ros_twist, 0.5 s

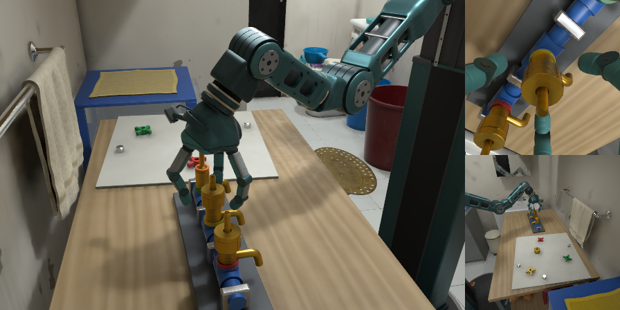R 674 67 117, 0 -1 -100, -99 17 -1, 76, tips 0 -46 152, 40 23 152, -40 23 152. Base. Camera 968 602 504, -47 -75 -46, -85 53 0

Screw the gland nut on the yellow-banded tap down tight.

twist: {linear: {x: -0.062, y: -0.016, z: 0.006}, angular: {x: 0.00, y: 0.00, z: 0.00}}
gripper: {position: 0.076}
thumb: {thumb_x: 0.000, thumb_y: 0.000, thumb_z: 0.000}
index: {index_x: 0.000, index_y: 0.000, index_z: 0.000}
middle: {middle_x: 0.000, middle_y: 0.000, middle_z: 0.000}
cmd_vel: {linear: {x: 0.000, y: 0.000}, angular: {z: 0.000}}
